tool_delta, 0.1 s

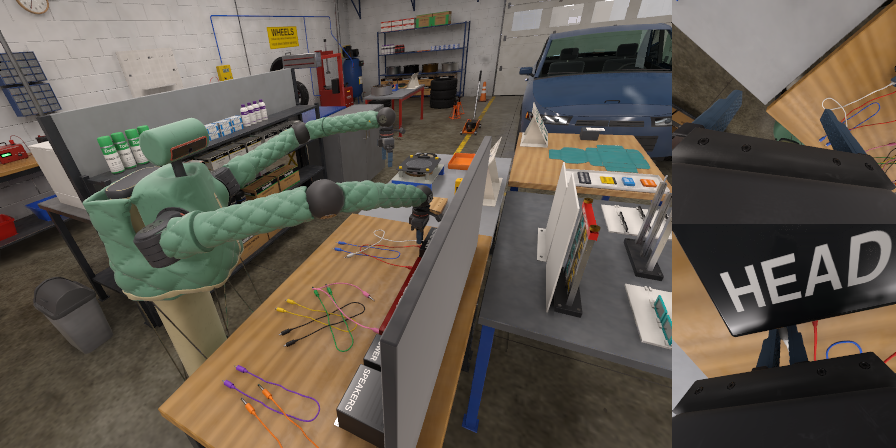R 286 773 1171, 0 100 0, -48 0 -88, 12. L 201 531 1536, -1 100 0, 10 0 -99, 110. Base. Camera 814, -5 49 87, 100 10 0

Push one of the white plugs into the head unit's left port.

R503500499500500500488 L500500500 B500500500
